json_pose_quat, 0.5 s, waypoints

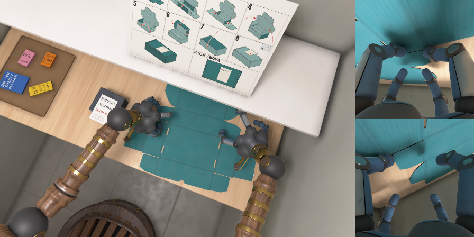R 857 -427 60, 52 37 -77, 62 45 64, 122, tips 0 -70 179, 72 0 179, 0 72 179, -72 0 179. L 787 -86 33, 37 -28 -89, -34 84 -41, 58, tips 0 38 178, 40 0 179, 0 -40 179, -40 0 179. Base. Camera 572 -262 1134, 21 8 -97, 35 -94 0
{"right": {"position": [0.857, -0.427, 0.060], "rotation": [0.155, 0.428, 0.839, 0.300], "gripper": 0.122, "thumb": [0.000, -0.070, 0.179], "index": [0.072, 0.000, 0.179], "middle": [0.000, 0.072, 0.179], "ring": [-0.072, 0.000, 0.179]}, "left": {"position": [0.787, -0.086, 0.033], "rotation": [0.154, -0.210, 0.948, -0.183], "gripper": 0.058, "thumb": [0.000, 0.038, 0.178], "index": [0.040, 0.000, 0.179], "middle": [0.000, -0.040, 0.179], "ring": [-0.040, 0.000, 0.179]}, "base": [0.000, 0.000, 0.000]}

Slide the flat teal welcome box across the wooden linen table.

{"right": {"position": [0.773, -0.408, 0.059], "rotation": [0.158, 0.441, 0.831, 0.302], "gripper": 0.130, "thumb": [0.000, -0.078, 0.179]}, "left": {"position": [0.711, -0.067, 0.030], "rotation": [0.150, -0.195, 0.951, -0.188], "gripper": 0.065, "thumb": [0.000, 0.045, 0.180]}}
